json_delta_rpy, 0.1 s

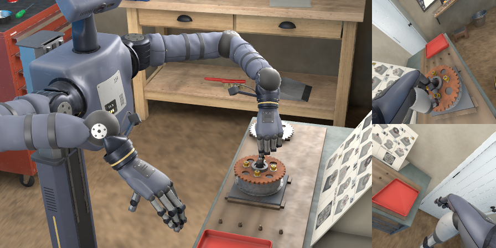R 468 -397 1105, 0 0 -100, 100 0 0, 96, tips 15 -12 123, 21 106 124, 4 106 125, -13 107 122, -28 104 102. L 542 119 970, 0 0 -100, -34 94 0, 1, tips 14 -35 124, 17 -57 125, 6 -44 70, -10 -40 62, -21 -39 56. Base. Camera 939 -1207 1826, -38 79 -48, 91 42 -4

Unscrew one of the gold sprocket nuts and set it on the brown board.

{"left": {"position": {"x": 0.1, "y": -0.6, "z": 0.3}, "rotation": {"roll": 0.3, "pitch": -0.1, "yaw": 8.0}, "grip": 0.00, "index": {"index_x": -0.7, "index_y": -1.0, "index_z": 0.4}, "middle": {"middle_x": 0.0, "middle_y": -0.1, "middle_z": -1.6}, "ring": {"ring_x": 0.1, "ring_y": 0.1, "ring_z": -1.4}, "little": {"little_x": -0.8, "little_y": 0.0, "little_z": -0.9}}}
